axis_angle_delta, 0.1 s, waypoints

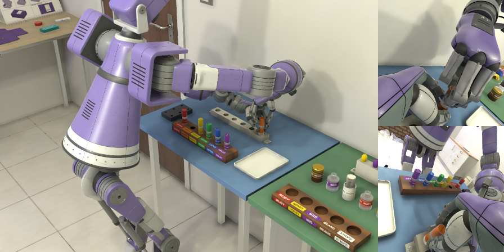R 501 -195 911, 0 1 -100, -67 74 0, 22, tips 15 28 124, 23 65 125, 6 65 126, -10 40 66. L 503 -189 870, -33 -78 -53, -92 39 0, 15, tips 15 -29 124, 24 -59 125, 6 -59 125, -11 -43 55. Base. Camera -742 -1316 1868, 53 68 -51, 78 -63 -3

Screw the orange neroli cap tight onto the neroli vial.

right position: 0.0 0.0 -0.1; rotation: -0.92 -0.14 -0.37 0.3; gripper: 1.9; thumb: 0.0 0.3 0.0; index: 0.0 -0.2 0.0; middle: 0.1 -0.4 0.0; ring: 0.0 0.0 0.0
left position: 0.0 0.0 0.0; rotation: -0.73 0.51 0.46 0.7; gripper: 0.0; thumb: 0.1 -0.7 -0.2; index: -0.1 0.5 -0.2; middle: -0.1 0.5 -0.2; ring: 0.0 0.1 0.0
base: -0.1 0.0 0.0
